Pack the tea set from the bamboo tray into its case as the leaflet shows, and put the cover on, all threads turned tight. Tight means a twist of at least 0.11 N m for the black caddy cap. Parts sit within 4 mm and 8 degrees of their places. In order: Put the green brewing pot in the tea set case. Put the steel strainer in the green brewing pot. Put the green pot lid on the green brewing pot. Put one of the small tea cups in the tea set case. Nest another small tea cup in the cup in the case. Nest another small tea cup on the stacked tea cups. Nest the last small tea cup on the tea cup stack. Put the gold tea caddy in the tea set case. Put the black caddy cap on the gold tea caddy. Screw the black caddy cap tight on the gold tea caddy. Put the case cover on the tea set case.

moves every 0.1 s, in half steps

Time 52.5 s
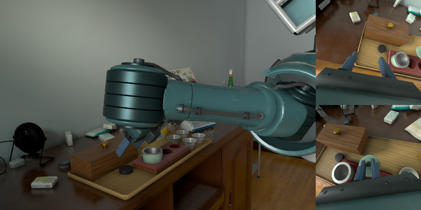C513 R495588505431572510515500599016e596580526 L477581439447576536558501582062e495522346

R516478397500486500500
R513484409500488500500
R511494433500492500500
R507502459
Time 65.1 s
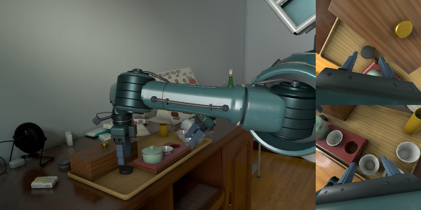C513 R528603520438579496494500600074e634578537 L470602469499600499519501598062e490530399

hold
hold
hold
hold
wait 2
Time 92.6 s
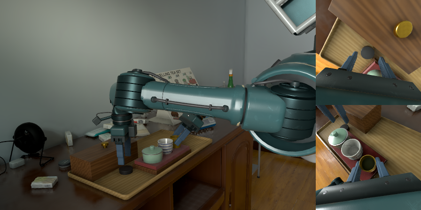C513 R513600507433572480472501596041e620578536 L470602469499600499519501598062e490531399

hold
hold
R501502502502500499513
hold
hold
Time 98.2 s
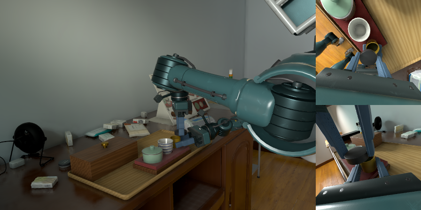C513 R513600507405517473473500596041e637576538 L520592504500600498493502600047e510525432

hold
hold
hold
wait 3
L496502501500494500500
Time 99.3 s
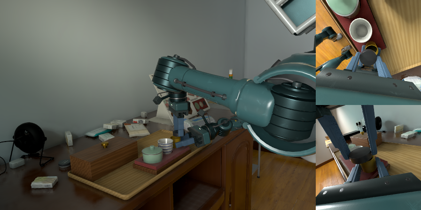C513 R513600507405517473473500596041e637576538 L518592505500600498479502598047e510525432

L485506505501470502500
L486504503501472502500
L488504502500476500500
L491504503500482500500
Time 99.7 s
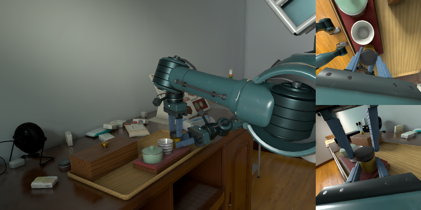C513 R513600507405517473473500596041e637576538 L515593506499600499458501591047e511526433

L494502502500484500500
L498502501500466500500
L500504500500440500500
L500504500500428500500
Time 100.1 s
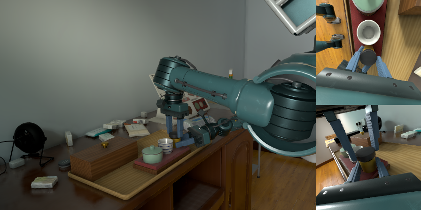C513 R513600507405517473473500596041e637576538 L514594506500600499436501577047e511526433

L500504500500432500500
L500508500500456500500
L502510499500486500500
L500508500500510500500
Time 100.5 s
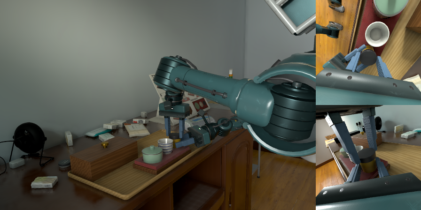C513 R513600507405517473473500596041e637576538 L514595506499600499414500552047e511526433

L500506500500522500500
L498506501500526500500
L497506499500528500500
L499502498500528500500
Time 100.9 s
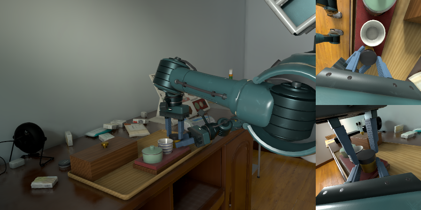C513 R513600507405517473473500596041e636576538 L514596506500600499426501568047e511527433

R500500500 L502498499500528500500
L503498501500528500500
L503500501500526500500
L501500502500526500500
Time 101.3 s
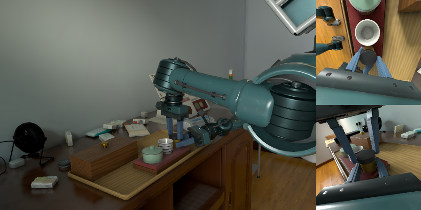C513 R513600507405517473473500596041e637576538 L514596506499600499441501581047e511527433

L501500502500526500500
L500500500500526500500
L500500500500524500500
L500504500500516500500
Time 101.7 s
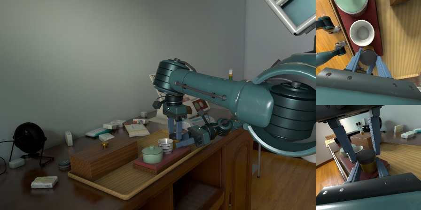C513 R513600507405517473473500596041e637576538 L515596506499600498457501590047e511528433

L500508500
L500508500
hold
hold
L500504500499542498500
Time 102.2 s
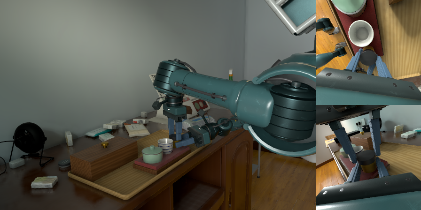C513 R513600507405517473473500596041e636576538 L514597506499600499458501591047e511528433

L500504500499586498500
L500504500502602499500
L499504498502604499500
L500504500500604500500e499500498
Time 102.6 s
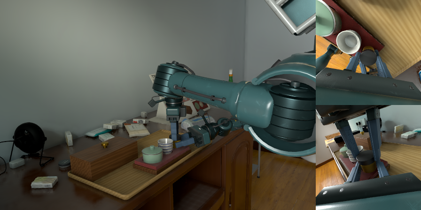C513 R513600507405517473473499596041e636575539 L514597506499600499517501599047e510530433

L500504500500604500500
L500504500500604500500
L499504498502604499500
L499504498501604497500
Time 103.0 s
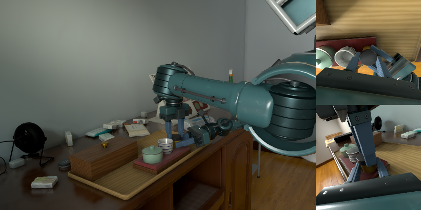C513 R513600507405517473473500596041e637576538 L514597506499600499586501551047e510530433

L499504498499604498500
L499504498500604500500
L499504498500604500500
L499504498500604500500
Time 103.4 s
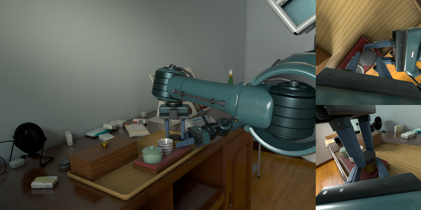C513 R513600507405517473473500596041e637576538 L515597506499600499597500476047e509532432

L497504499500604500500
L497504499498604501500
L497504499498604501500
L497504499500604500500
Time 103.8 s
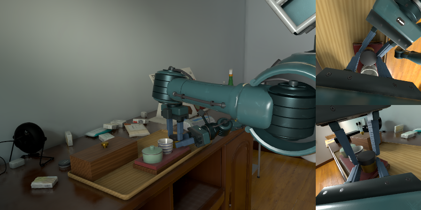C513 R513600507405517473473500596041e637576538 L515597506500600499560499420047e509534432

L497504499500604500500
L497504499500604500500
L497504499500604500500
L497504499500604500500
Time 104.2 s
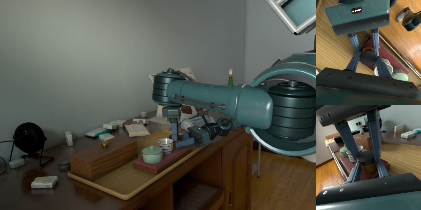C513 R513600507405517473473500596041e636576538 L515597506500600499487499401047e509535432

L498504501500604500500
L498504501500604500500
L498504501500604500500
L497504499500604500500
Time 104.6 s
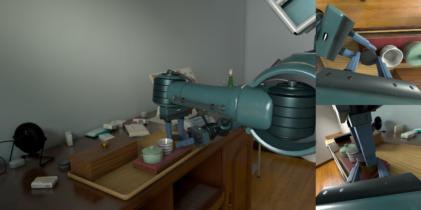C513 R513600507405517473473500596041e637576538 L515597506500600499421499438047e509536432

L497504499500596500500
L498504501500560500500
L498504501500522500500
hold
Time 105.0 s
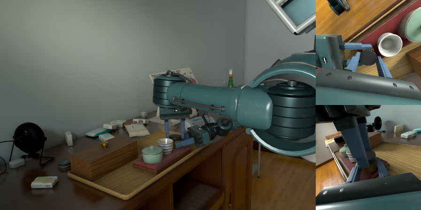C513 R513600508405517473473500596041e637576538 L515597506500600498401499490047e509536432

hold
L498504501500500500510
L498504501500500500506
hold
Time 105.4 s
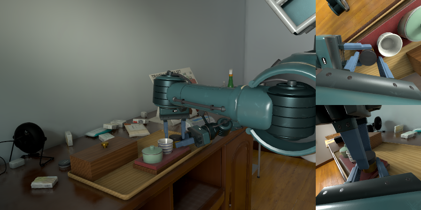C513 R513600508405517473473500596041e637576538 L514598506500600498400499490053e509537432

hold
L500496500
L502482499
L502470499500492500500
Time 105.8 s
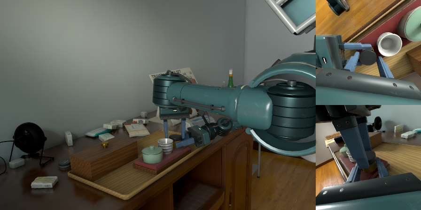C513 R513600507405517473473500596041e637576538 L514596506499600498400499490053e509536432

L502476499500454500500
L500492500500416500500
L500500500500398500500
L500500500500394500500e501492502
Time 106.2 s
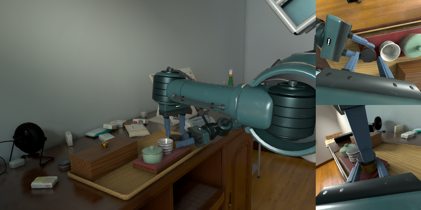C513 R513600507405517473473500596041e637576538 L515593506500600499413499450053e509534432

L500500500500392500500
L500500500500392500500
L499502498500394500500
L500500500500394500500
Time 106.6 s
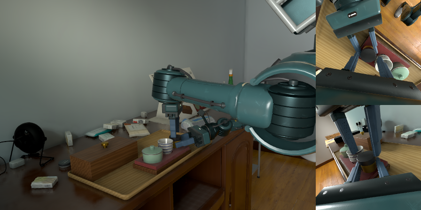C513 R513600507405517473473500596041e637576538 L515593506500600499476499403053e509533432

L500500500500394500500
L500500500500394500500
L500500500500394500500
L500500500500392500500e503488501
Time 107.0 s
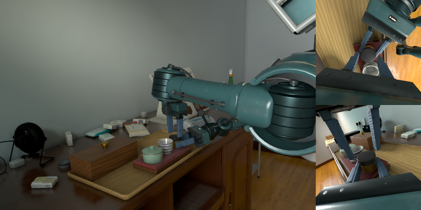C513 R513600507405517473473500596041e637576538 L515593506500600499560499420053e509532432

L500500500498392501500
L500500500500394500500
L500500500500394500500
L500500500500394500500
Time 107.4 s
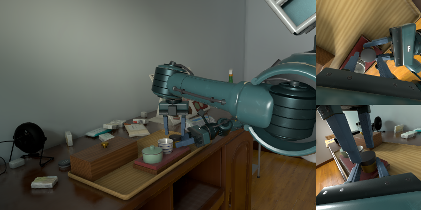C513 R513600507405517473473500596041e637576538 L514593506500600499599500488053e509530432

L500500500500394500500
L500500500500392500500
L500500500500392500500
L503500501498394501500
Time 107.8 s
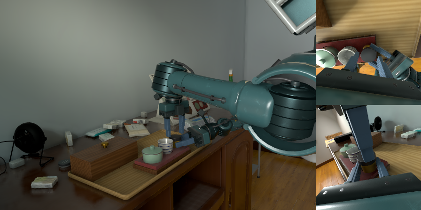C513 R513600507405517473473500596041e637576538 L514593506500600499578501563053e510528432

L500500500498394501500
L500500500500392500500
L500500500500394500500
L499502498500402500500e503488503
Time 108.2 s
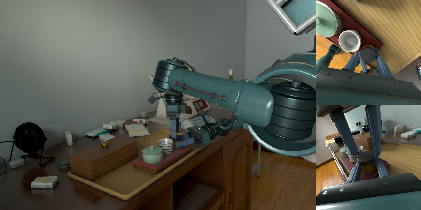C513 R513600507405517473473500596041e637576538 L515593506500600499520501598053e510527433

L500516500500438500500
L500528500500476500500
L500522500
L500508500
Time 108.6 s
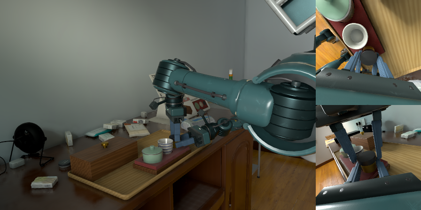C513 R513600507405517473473500596041e637576538 L515597506500600499481501598053e511528433

hold
L500500500500502500486
L500500500
hold
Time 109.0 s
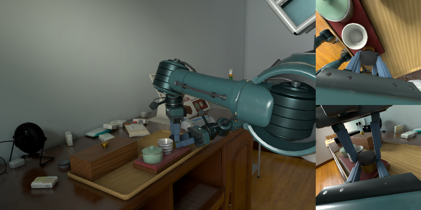C513 R513600507405517473473500596041e637576538 L514598506500600499482501598047e511528433

hold
L500500500500506500500
L500500500500542500500
L500500500500582500500
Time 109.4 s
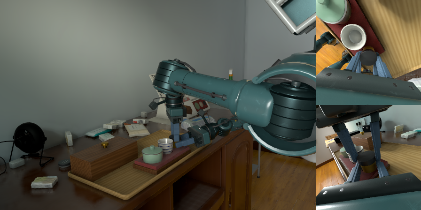C513 R513600507405517473473500596041e637576538 L515598506500600499495501600047e511528433

L500500500500600500500
L500500500500604500500
L500500500500604500500
L500502500500604500500
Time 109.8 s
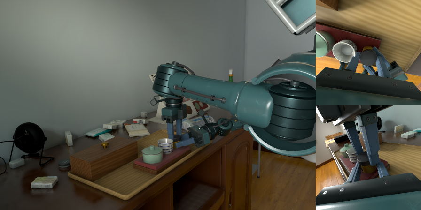C513 R513600507405517473473500596041e637576538 L515598506500600498565501576047e510530433

L500502500500604500500
L500500500500604500500
L500500500500604500500
L500500500502604499500
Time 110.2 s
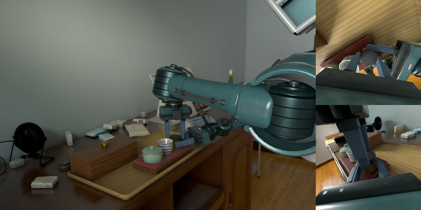C513 R513600507405517473473500596041e637576538 L515598506499600498598501517047e510532433

L500502500502604499500
L500500500500604500500
L500500500500604500500
L500502500500604500500
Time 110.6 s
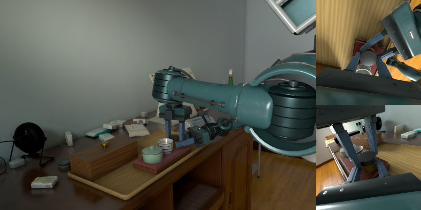C513 R513600507405517473473500596041e637576538 L515598506499600499577500436047e509533432

L500502500500604500500
L499502498500604500500
L499502498500604500500
L500502500500604500500
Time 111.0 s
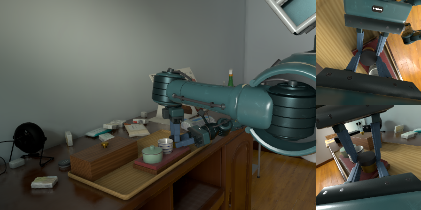C513 R513600507405517473472499596041e637576538 L515598506500600499510499400047e509535432

L500502500500604500500
L500502500500604500500
L501502497500606500500
L501502497500604500500
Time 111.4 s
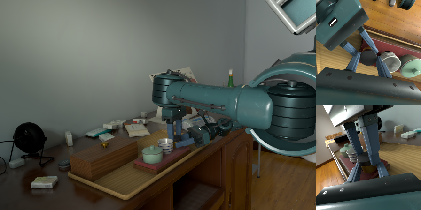C513 R513600507405517473473500596041e637576538 L515598506500600499437499422047e509536432

L500502500498604501500
L500502500498598501500
L499502498500562500500
L502502499500524500500
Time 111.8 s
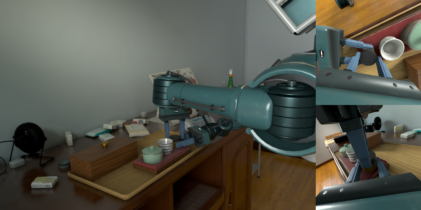C513 R513600508405517473473500596041e637576538 L514598506500600499403499475047e509537432

hold
hold
L500502500500502500510
L500502500500502500506
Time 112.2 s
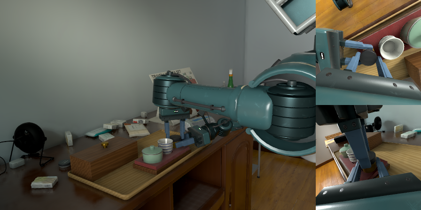C513 R513600508405517473473500596041e637576538 L514598506499600499403499477047e509537432

hold
hold
L500496500
L500482500
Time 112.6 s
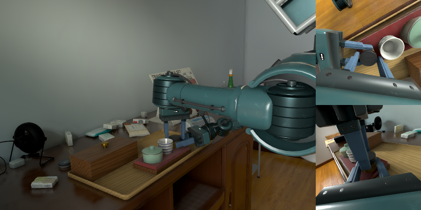C513 R513600508405517473473500596041e637576538 L514598506499600499403499478053e509537432

L500470500500492500500
L500478500500460500500e501478497
L500492500500424500500
L502498499500406500500
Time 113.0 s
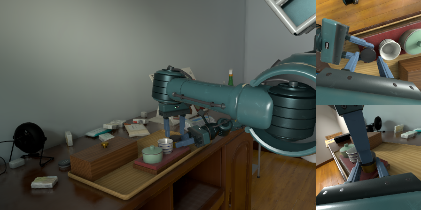C513 R513600507405517473473500596041e636576538 L514594506499600499413499450053e509533432

L500500500500404500500
L500500500500404500500
L500500500500404500500
L500500500500404500500
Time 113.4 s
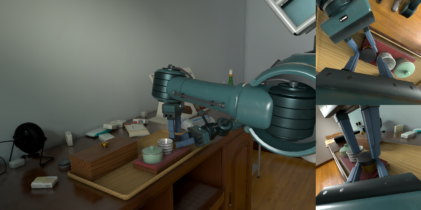C513 R513600507405517473473500596041e636576538 L515594506499600499468499405053e509532432

L500500500500404500500
L500500500500404500500
L500502500500410500500
L502516499500444500500
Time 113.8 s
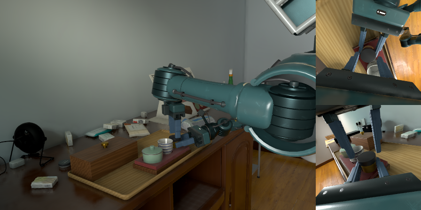C513 R513600507405517473473500596041e636576538 L514594506499600499529499404053e509532432

L500530500
L500524500500498500500
hold
hold
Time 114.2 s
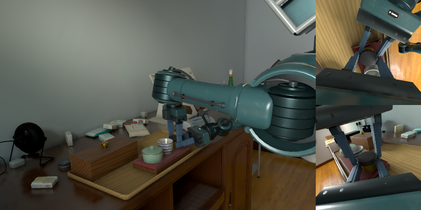C513 R513600507405517473473500596041e636576538 L515598506500600499544499410053e509534432

L500500500500500500486
hold
hold
hold
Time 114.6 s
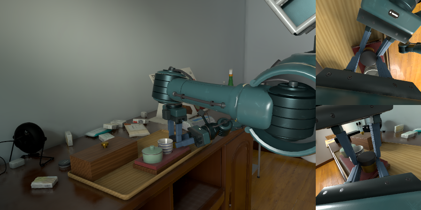C513 R513600507405517473473500596041e637576538 L514598506499600499544499410047e509534432

L500500500500506500500
L500500500500540500500
L502500499500568500500
L502500499500552500500
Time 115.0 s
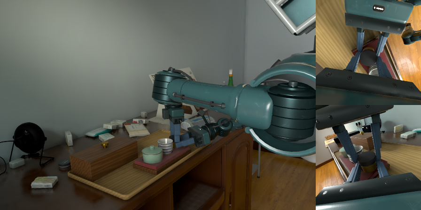C513 R513600508405517474473500596041e636575539 L515598506499600499516499401048e509534432

L501500497500522500500
hold
hold
L499500498497502499510
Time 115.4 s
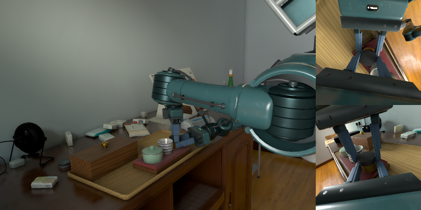C513 R513600507405517473473500596041e636575539 L515598506499600499511499401047e509534432

L499500498497502499506
L500500500500500500500
hold
L500498500
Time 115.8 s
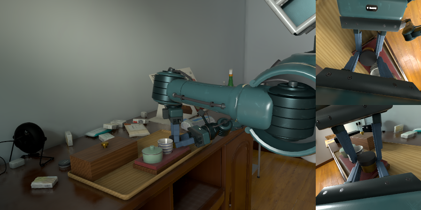C513 R513600508405517473473500596041e636576538 L515598506499600499511499401053e509534432

L500484500
L500472500500496500500
L500476500500472500500
L500492500500448500500
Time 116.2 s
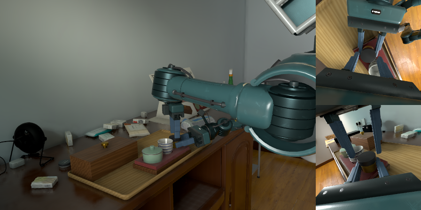C513 R513600507405517473473500596041e636576538 L515594506499600499520499402053e509532432

L500500500500436500500
L500504500500438500500
L500516500500462500500
L500528500500486500500
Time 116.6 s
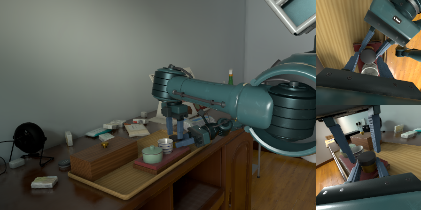C513 R513600507405517473473500596041e636576538 L515596506499600499557499418053e509532432

L500522500
L500508500
hold
L500502500500500500486
hold
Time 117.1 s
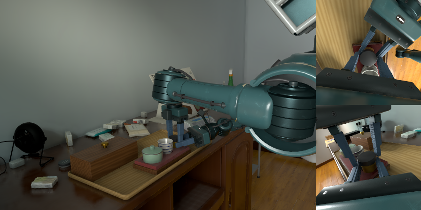C513 R513600507405517473473500596041e636576538 L515598506500600499557499418053e509534432

hold
hold
L500500500500522500500
L500502500500558500492
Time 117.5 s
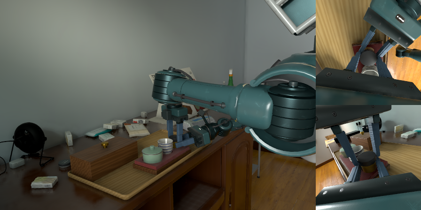C513 R513600507405517473473500596041e636575538 L514598506499600499553499415048e509534432

L502502499500564500500
L502500499500536500500
hold
hold
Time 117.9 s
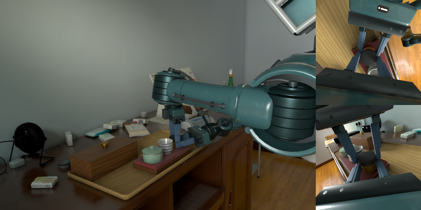C513 R513600508405517474473500596041e636575539 L514598506499600499527499404047e509534432

R500500500500498500513 L502500499499502498510
L502500499499502498505
hold
hold
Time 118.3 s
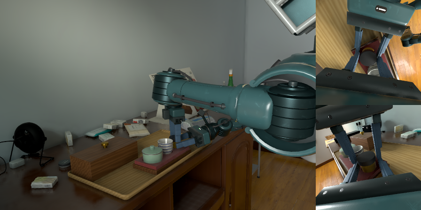C513 R513600508405517473473500596054e637577538 L515598506500600499526499403052e509534432

hold
hold
R516494503 L500486500
R536488511 L500474500
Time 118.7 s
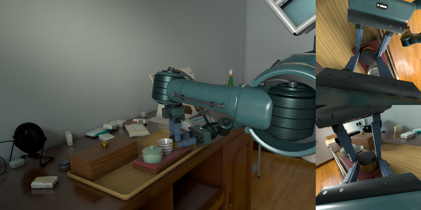C513 R515600508405517473472500596054e638577538 L515596506500600499526499403052e509534432

R555482519499502498500 L500470500
R560478520499504496500 L500476500
R535480505499504496500 L499486498500490500500
R512490498500506494500 L499496498498480501500
